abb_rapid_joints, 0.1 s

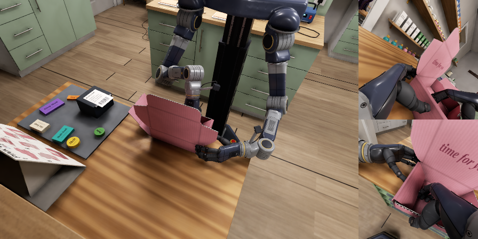R joints 13 35 -54 103 19 -93 53, 448 17 888, -17 24 -95, 98 6 -16, 59, tips 15 11 124, 20 84 126, 4 85 126, -15 85 122, -27 86 109. L joints 45 29 -51 68 112 -63 -13, 540 85 924, -16 -98 -14, -97 18 -13, 85, tips 16 4 124, 21 -96 125, 4 -97 125, -13 -97 121, -27 -94 107. Torso joints 566. Base. Camera 1065 196 1609, -62 -27 -73, -44 90 4
T_ROB_R: MoveAbsJ [12.8,34.5,-54.0,103.5,18.8,-93.2,52.5], vmax, fine, tool0;
T_ROB_R: g_MoveTo 58.8;
T_ROB_R: Set_thumb [15.0,11.0,124.2];
T_ROB_R: Set_index [20.3,84.3,125.5];
T_ROB_R: Set_middle [4.4,85.3,126.2];
T_ROB_R: Set_ring [-15.0,85.3,122.1];
T_ROB_R: Set_little [-27.4,85.8,108.9];
T_ROB_L: MoveAbsJ [45.5,29.2,-50.5,67.8,111.5,-62.6,-12.8], vmax, fine, tool0;
T_ROB_L: g_MoveTo 85.2;
T_ROB_L: Set_thumb [15.9,3.8,124.1];
T_ROB_L: Set_index [20.9,-96.4,125.4];
T_ROB_L: Set_middle [4.1,-96.5,125.2];
T_ROB_L: Set_ring [-12.9,-97.1,121.4];
T_ROB_L: Set_little [-27.0,-94.1,107.3];
Set_torso [565.9];
Set_base [0.0,0.0,0.0];

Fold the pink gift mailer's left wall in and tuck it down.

T_ROB_R: MoveAbsJ [10.3,35.6,-53.5,102.7,19.0,-93.8,54.8], vmax, fine, tool0;
T_ROB_R: g_MoveTo 58.4;
T_ROB_R: Set_thumb [15.6,11.1,124.2];
T_ROB_R: Set_index [21.5,83.7,126.3];
T_ROB_R: Set_middle [4.4,84.3,125.2];
T_ROB_R: Set_ring [-15.9,91.2,122.6];
T_ROB_R: Set_little [-27.3,85.9,108.9];
T_ROB_L: MoveAbsJ [45.3,28.6,-50.6,68.3,111.4,-62.2,-13.1], vmax, fine, tool0;
T_ROB_L: g_MoveTo 83.1;
T_ROB_L: Set_thumb [15.0,1.6,125.0];
T_ROB_L: Set_index [21.0,-96.6,125.6];
T_ROB_L: Set_middle [4.3,-95.9,125.0];
T_ROB_L: Set_ring [-13.0,-96.8,121.4];
T_ROB_L: Set_little [-28.7,-97.6,105.9];
Set_base [0.0,-0.1,0.0];
